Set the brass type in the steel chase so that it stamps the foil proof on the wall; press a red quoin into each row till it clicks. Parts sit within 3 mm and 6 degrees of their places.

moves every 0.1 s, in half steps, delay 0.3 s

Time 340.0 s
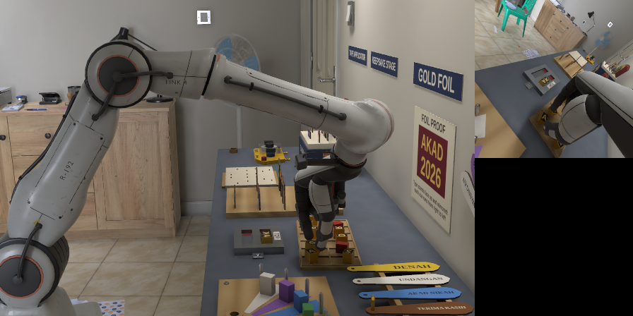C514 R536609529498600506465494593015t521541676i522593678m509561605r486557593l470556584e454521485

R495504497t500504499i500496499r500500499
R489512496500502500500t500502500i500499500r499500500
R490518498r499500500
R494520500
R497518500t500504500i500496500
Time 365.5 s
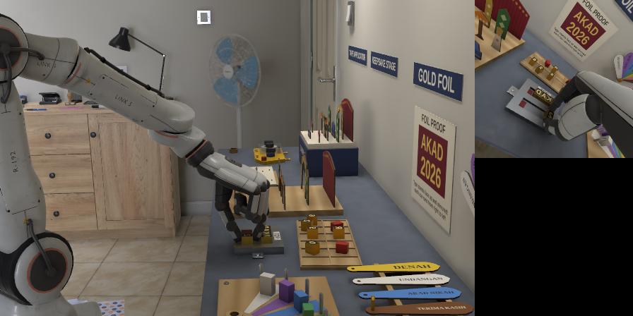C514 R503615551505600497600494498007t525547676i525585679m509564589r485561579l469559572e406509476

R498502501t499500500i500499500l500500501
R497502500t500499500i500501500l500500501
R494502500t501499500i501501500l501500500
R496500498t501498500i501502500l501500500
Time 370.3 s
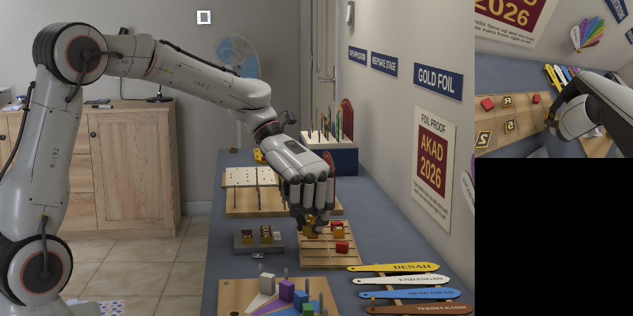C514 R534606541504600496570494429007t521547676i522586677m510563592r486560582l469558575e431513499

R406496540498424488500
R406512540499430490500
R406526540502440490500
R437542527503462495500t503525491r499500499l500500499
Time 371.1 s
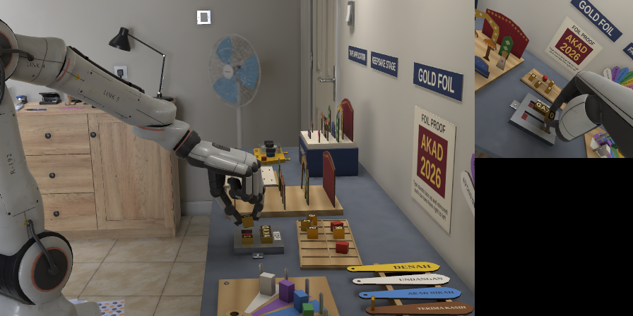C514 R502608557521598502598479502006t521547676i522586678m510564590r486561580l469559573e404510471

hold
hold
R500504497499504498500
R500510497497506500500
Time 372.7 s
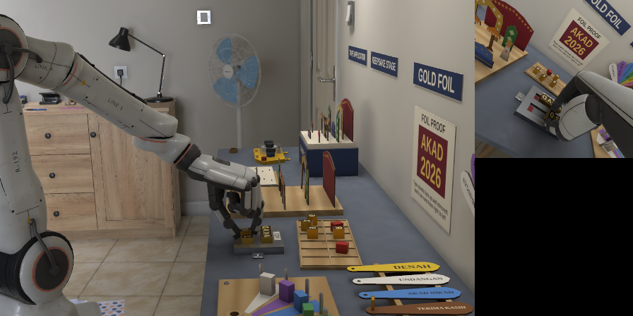C514 R501614557518598500598482501006t521548676i522587678m510564590r485561580l469559572e406509474

R505502493502500512500
R503500495501500507500
R502500496
hold
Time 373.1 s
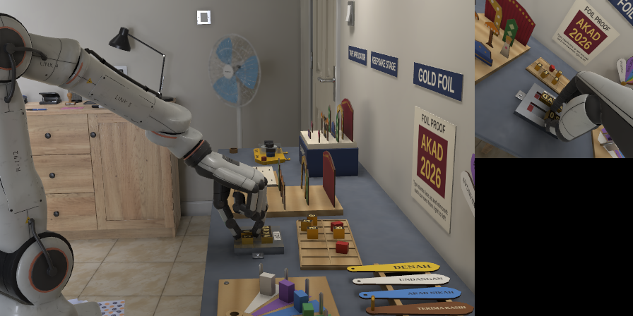C514 R502615556507600500600493501006t521548676i522586678m510564589r485561580l469559572e407509476

hold
R500500500t500512497i502487496
R498500501t500499500i500499500
R497500500i500501500
Rt501499500i500501500
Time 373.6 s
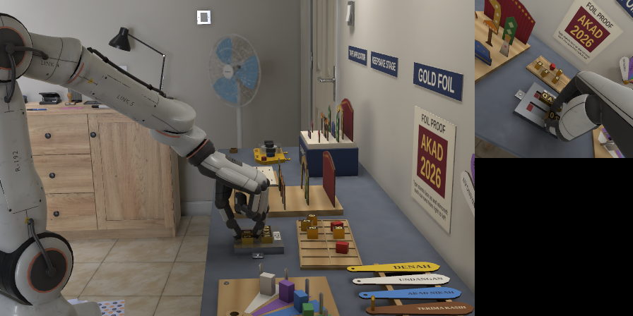C514 R502615556505600500600495501006t521548676i522586678m510564589r485561580l469559572e407509477

R497498500t501498500i500502500
R499492498t501500500i500499500
R500472500t500494500i500505500m500499502r500499502l500499502
R508452504500502500500t499489500i499512499m500501505r500500505
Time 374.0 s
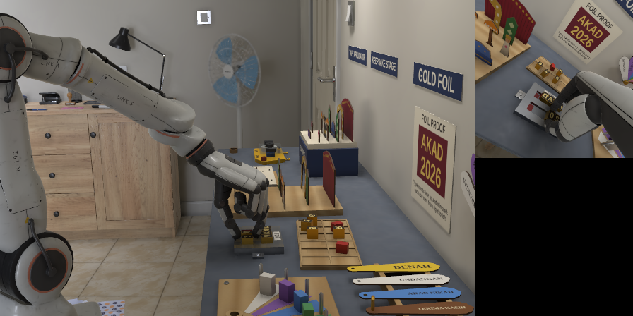C514 R502615556505600500600495501009t521546676i522588678m510564589r485561580l469559572e407509477

R541448518501512502500i499511499m500499506r500499506l501497507
R578458534500522503500t500494500i500505500m499499510r501495506l501499504
R600474547498532501500m499498510r500496506l501498507
R602490550499536498500t500504500m499500508r500499507l501499507
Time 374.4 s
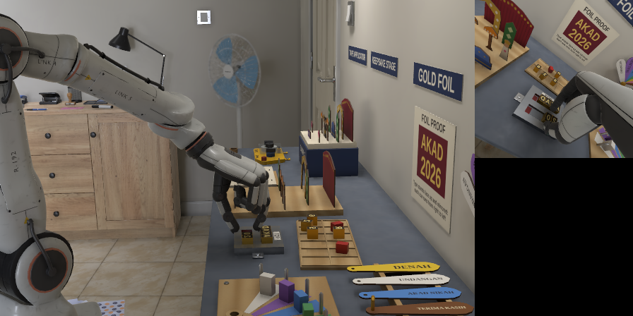C514 R503609556506600500600494500018t521539676i522594678m510563592r485560582l468558574e406509475

R604502549500536497500i499496500m500500504l501499505
R593514542500530497500i499495500r500501503
R563528528500518497500t500499500i500499500
R534536516500508497500t501506499i501494499m500500499r500500499l501500499
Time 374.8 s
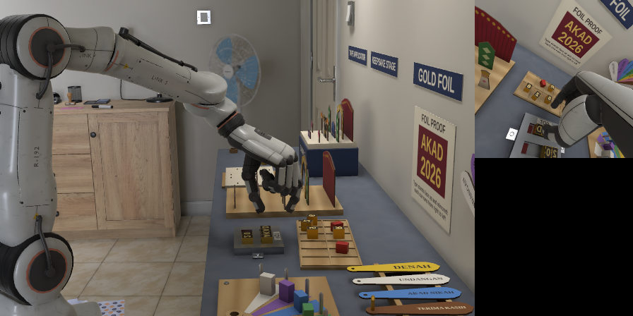C514 R521603565504600499598496479025t521535676i522600678m509561604r486556591l469556583e420511493

R514522504t500500501i500498500m500500501r500500501l501500500
Rt501505499i501493498m500500499r500500499l500500499
Rt500498500i499500500m500501501r500500501l500500501
Rt500498500
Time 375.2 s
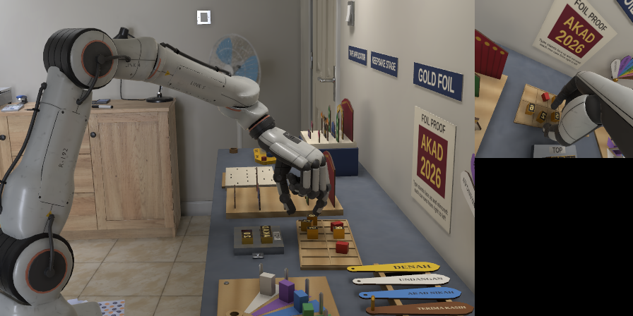C514 R536609572504600498593496464019t521538676i522596678m509561605r486557593l470555584e434516507

R499502498t500499501i499502501
R503506503t500501500i500499500
R505512506500502500500t501511498i502490498m500500497r500500497l501500497
R504516505t500502500i500498500m499500500r500500499l501500500
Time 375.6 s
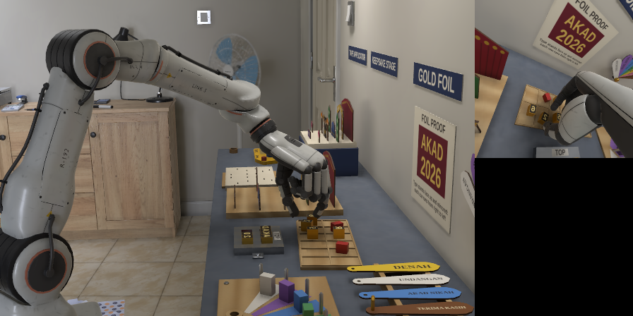C514 R537610572505600498593495464017t521539676i521594678m509562605r486557594l470555585e434517507

R501518502t501508498i501493498m500500497r500501497l500501498
R499516498t500497501i499503501m500500502r500500501l500500501
R499512498t499500501i499499501
Rt499500500i500499500m500500502
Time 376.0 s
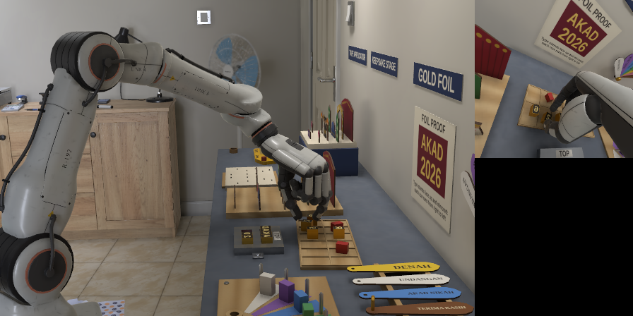C514 R537613573505600498593495464009t522545675i523589677m509562604r486557592l470555583e435518509

R499500496t501514496i502486496m500500497r500501497l500501497
Rt503525492i504476492m500499495r500500496l501501496
Rt502525492i503476492m500500495r500500496
Rm500500495r500500496l501501497
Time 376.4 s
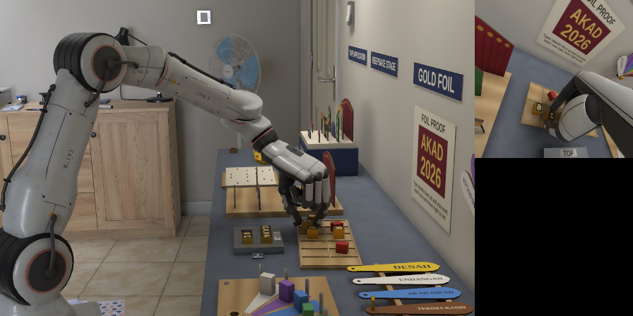C514 R537616574505600498593495464009t521545676i522589678m509562605r486557593l470555584e436518510

Rm500500496r500500496l501501497
R499494498t503524492m500500496r500501496l500501497
R499490498m500500496r500501496l500501497
R499482498m500500496r499501496l500501497
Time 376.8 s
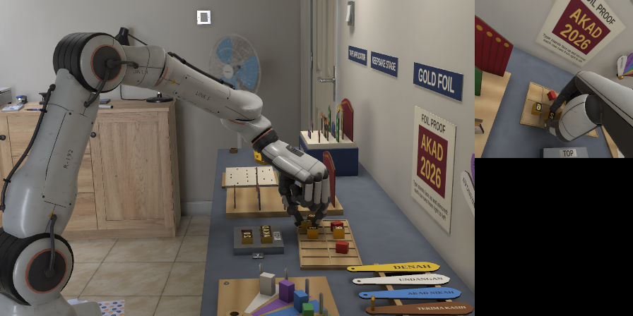C514 R537616573505600498593495464005t521547676i522586677m509562599r486557588l470557580e436518509

R499474498m500500496r499501496l500501497
R499466498m500501496l500501497
R500466497r500502498
R499476496m500502498
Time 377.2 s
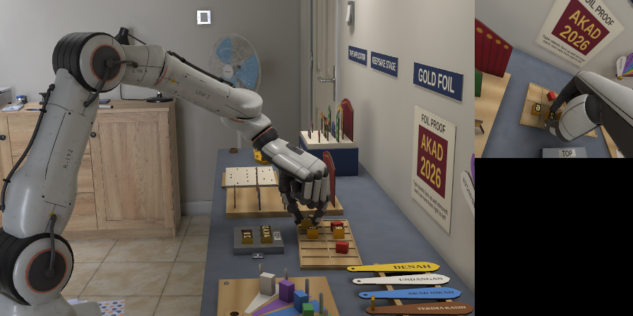C514 R537614573505600498593495463005t521547676i522586677m509562594r486558583l470558575e436518509

hold
Rr499502499
R499498498
R496494498
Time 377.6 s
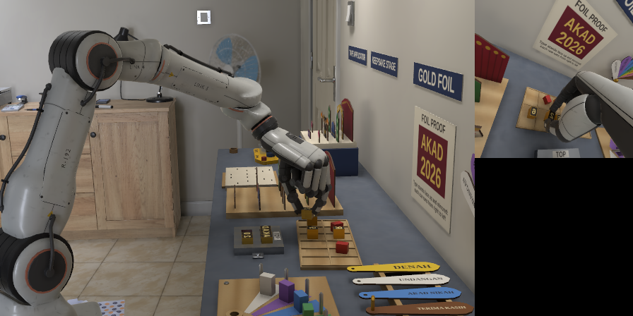C514 R537608573505600498593495464006t521548676i522586677m510564590r486560580l469559573e434517508

R484480493500498497500
R466464487500494497500
R439466478499484493500
R416476472497476490500
R404490466497470487500
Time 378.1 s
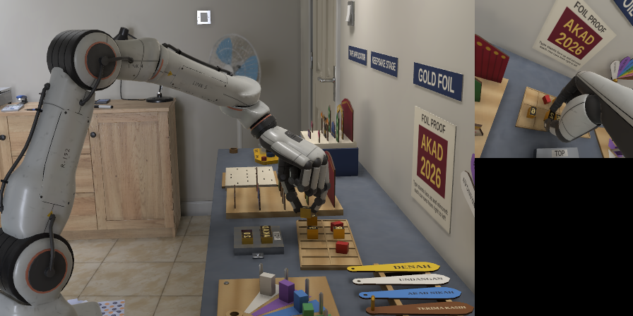C514 R536607573505600498593494464007t521548676i522586677m510564589r485561580l469559572e433516507

R401498466498466486500
R401512463498470488500
R405524465501476492500
R439540478500486497500
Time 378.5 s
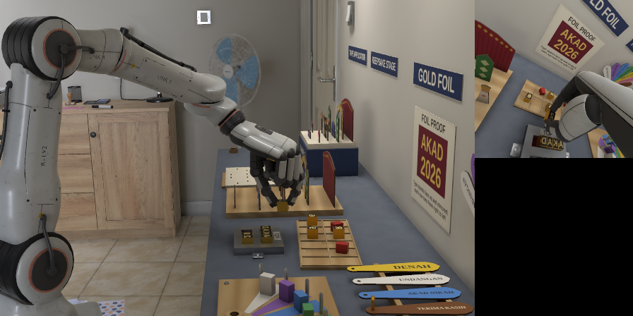C514 R520601568514599498597486480007t521548676i522586677m510564589r485561579l469559572e418510492

R477548491
R499534498
R502510499
R502498499500500500500
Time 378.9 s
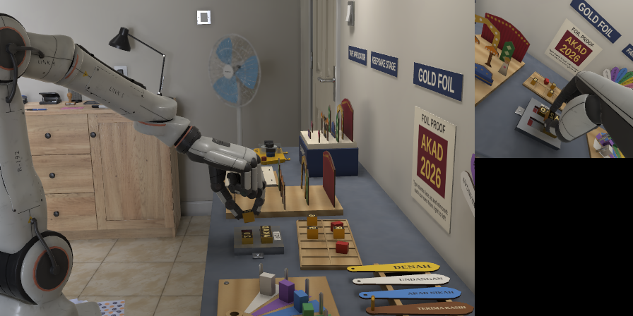C514 R502606562522597501597478498007t521548676i522586677m510564589r485561579l469559572e407509475

hold
R499498498
R499498498
R500504497
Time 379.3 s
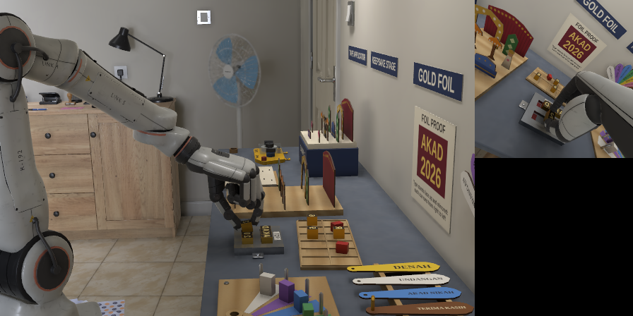C514 R502611562521598501598479498007t521548676i522586677m510564589r485561579l469559572e408509477

R502510496
R500512497
R500510497
R499506498
R497504497
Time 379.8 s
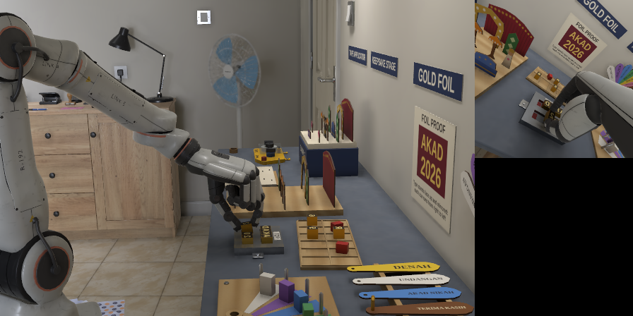C514 R502612561521598501598479498007t521548676i522586677m510564589r485561579l469559572e408509477

R496502498
R496500498
R496500498500500503500
R499498498500500506500
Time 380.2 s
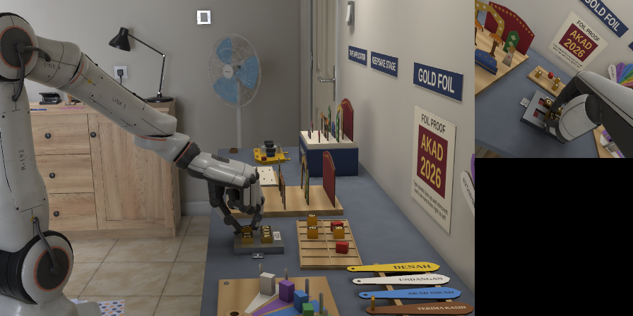C514 R502614561521598501598479498007t521548676i522586677m510564589r485561579l469559572e408509478

R500500497499500511500
R503502497499500514500
R505504496500500516500
R506504495500500516500
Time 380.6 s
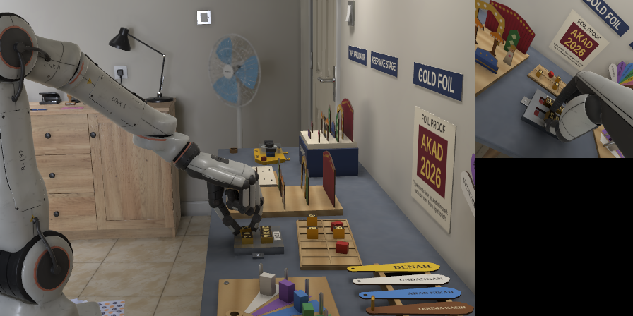C514 R501614561520598501598481498006t521548676i522587677m510564589r485561579l469559572e408509478

R506502495500500513500
R505500493501500507500
hold
R500500497500500500500
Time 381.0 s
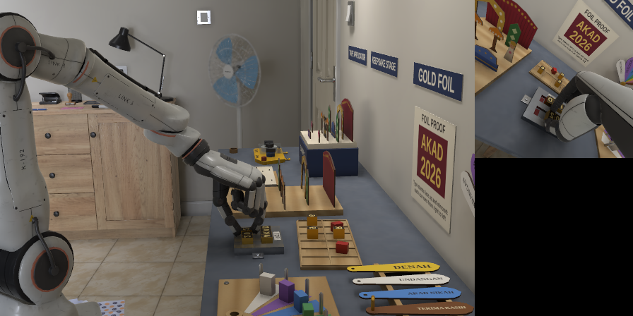C514 R502615561509600500600491498006t521548676i522587677m510564589r485561579l469559572e409509480

hold
hold
R500500500t501512496i502488496
Rt501500500i500499500
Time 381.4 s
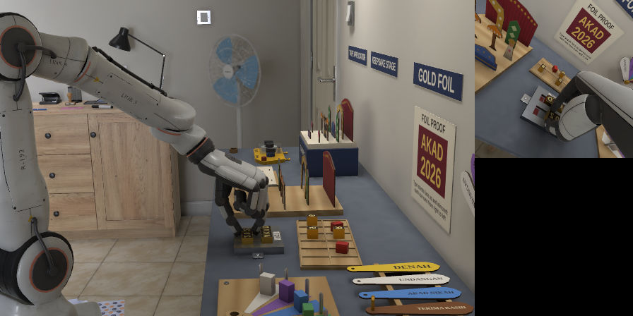C514 R502615560505600500600495498006t522548676i522587677m510564589r485561579l469559572e409509480

R497500500t500499500i500501500
Rt500499500i500501500
R499498498
R499492498
R500470500t500493500i499506500m500499502r500499502l500499502
R510448505t500487500i499512500m499501505r500500505l500500504
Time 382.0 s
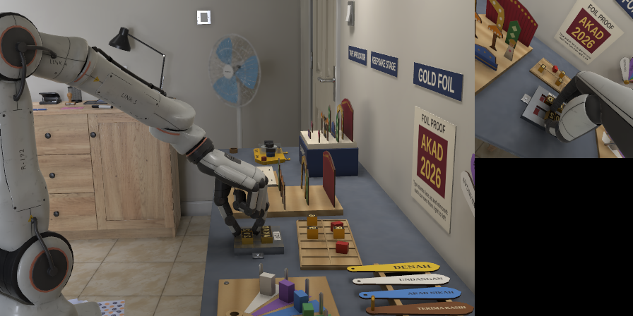C514 R502615561506600500600494498009t521546676i522589678m510564589r485561579l469559572e409509480

R545444522500502500500i500510500m499499507r500497508l501497507
R585456541t500495501i500504501m500498511r500499505l501498504
R610474556498504501500t500499501r501496506l502497505
R617488561500506500500t500504501i500498500m500499508r500498507l501499506
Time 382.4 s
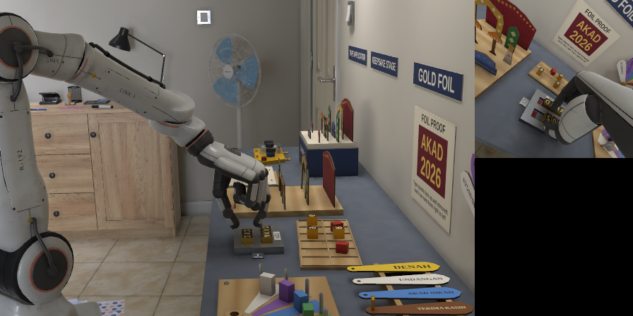C514 R503609561506600501600494498019t521539676i521595678m509564592r485560582l468559574e408509479

R616502559t500502500i500497499
R606512554502504499500t501509498i501491498m499500501r500501501l500500501
R575526536t500502500i500498500m500500501r500500501l500500501
R538536517t500504499i500497499m500501500r500501500l501500500
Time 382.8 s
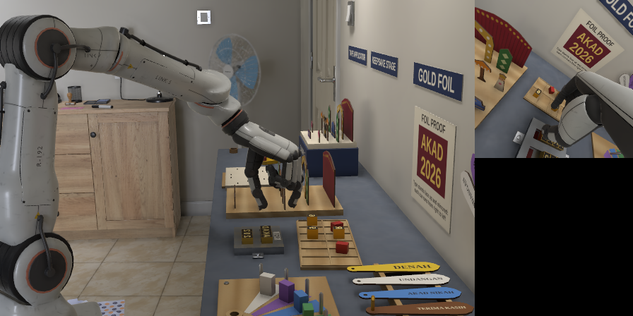C514 R524603572504600499600496495025t521534677i521600678m509562603r486556591l470555582e422511494

R514524504503500495500t500513497i501488497m500500497r500501497l501501497
R503508500t500501500i500499500m500501500r500501500l501500500
Rt500506499i500494499m500500498r500500498l500500499
Rt500491502i499507502m500500503r500499502l500499502
